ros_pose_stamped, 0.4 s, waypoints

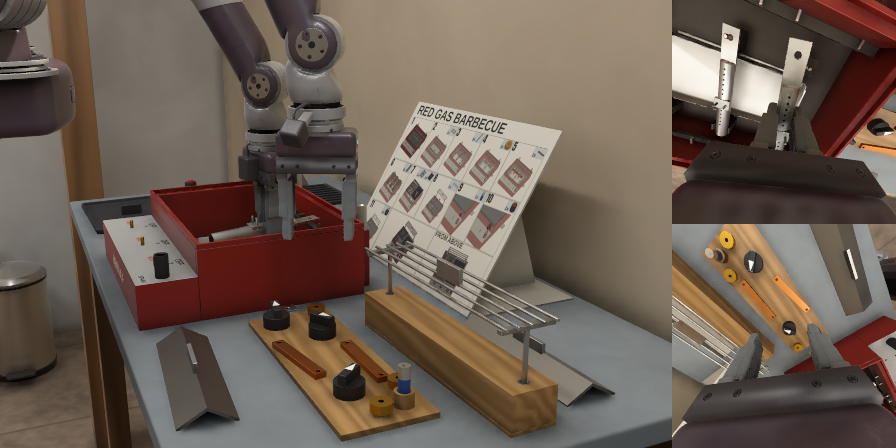R 400 -387 177, -1 0 -100, -89 47 1, 64. L 428 -101 107, -1 1 -100, 15 -99 -1, 21. Base. Camera 67 -1245 439, 37 89 -27, 92 -39 -2
right_pose: {position: {x: 0.3996, y: -0.3867, z: 0.1773}, orientation: {x: 0.517, y: -0.856, z: -0.002, w: 0.004}}
right_gripper: {position: 0.0641}
left_pose: {position: {x: 0.4275, y: -0.1015, z: 0.1072}, orientation: {x: -0.997, y: -0.078, z: 0.004, w: 0.007}}
left_gripper: {position: 0.0211}
base: {forward: 0.0000, left: 0.0000, turn_left: 0.000}

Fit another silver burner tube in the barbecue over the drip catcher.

right_pose: {position: {x: 0.3998, y: -0.3866, z: 0.1772}, orientation: {x: 0.517, y: -0.856, z: -0.002, w: 0.004}}
left_pose: {position: {x: 0.4211, y: -0.1216, z: 0.0785}, orientation: {x: -1.000, y: -0.002, z: 0.002, w: 0.004}}
left_gripper: {position: 0.0000}
base: {forward: 0.0002, left: -0.0002, turn_left: 0.000}
